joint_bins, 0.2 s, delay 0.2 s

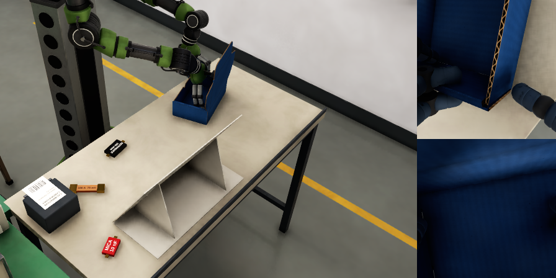R joints -26 -2 77 45 -42 88, 481 13 827, 37 6 -93, -8 -99 -10, 126, tips 0 -70 145, 12 69 146, -12 76 144. L joints -12 -12 93 18 -91 6, 402 93 840, 45 -28 -85, -89 -10 -45, 44, tips 0 32 130, 12 -30 132, -12 -28 131. Torso joints 784. Base. Camera 942 -1391 2012, -22 69 -69, 93 35 5

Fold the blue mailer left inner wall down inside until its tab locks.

128 128 128 128 128 128 254 128 128 128 128 128 128 128 127 128 138 128 128 148 125 138 94 128 128 128 128 127 127 128 127 127 128 128 128 128
